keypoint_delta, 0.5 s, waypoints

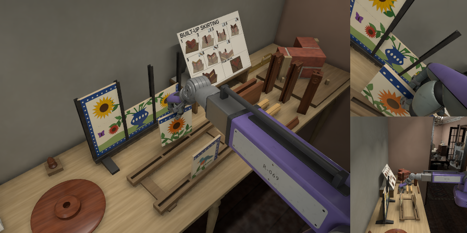R 7 693 761, 7 100 6, -63 0 78, 3, tips 17 40 121, 23 60 122, 5 58 122, -8 29 70, -16 30 62. Base. Camera 904, 0 68 74, 100 0 0

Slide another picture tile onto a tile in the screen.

R435316538491500500495500491t503525487i498490497m500486493r500500497l501500502 B500500500
